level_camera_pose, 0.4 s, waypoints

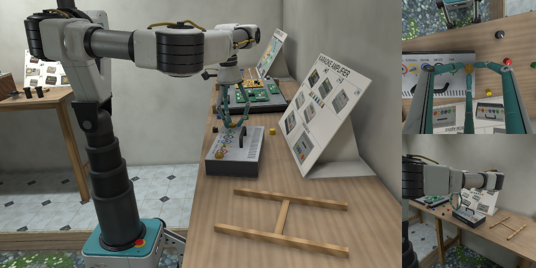R 72 397 1029, 0 100 0, 72 0 70, 31, tips 0 -22 199, 19 11 199, -19 11 200. Base. Camera 471, -3 38 92, 100 9 0
R518599507500600500572500570031t500500500i500500500m500500500 B500500500

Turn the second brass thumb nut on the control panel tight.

R518600507500600500571500570022t500504500i496498500m505497500
